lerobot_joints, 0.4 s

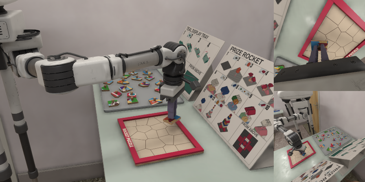R joints 70 97 -89 92 97 -90 62, 740 -221 74, 0 0 -100, -65 -76 0, 11. Torso joints 544. Base. Camera 472 -994 526, 17 90 -41, 98 -19 -2
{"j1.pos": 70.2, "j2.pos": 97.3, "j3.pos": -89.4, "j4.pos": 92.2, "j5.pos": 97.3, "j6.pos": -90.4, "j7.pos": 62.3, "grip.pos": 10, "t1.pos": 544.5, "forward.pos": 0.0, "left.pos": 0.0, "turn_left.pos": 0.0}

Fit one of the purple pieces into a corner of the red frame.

{"j1.pos": 71.8, "j2.pos": 96.7, "j3.pos": -91.6, "j4.pos": 80.2, "j5.pos": 96.3, "j6.pos": -89.7, "j7.pos": 75.1, "grip.pos": 0, "t1.pos": 543.6, "forward.pos": 0.0, "left.pos": -0.1, "turn_left.pos": 0.0}
